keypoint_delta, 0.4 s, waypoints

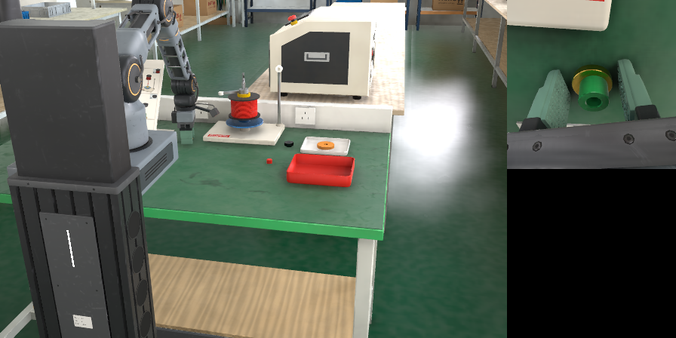R -239 639 1836, 0 100 1, 1 1 -100, 51. Base. Camera 651, -1 38 92, 100 2 0

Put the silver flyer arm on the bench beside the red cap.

R500488500500500504500500495 B500500500
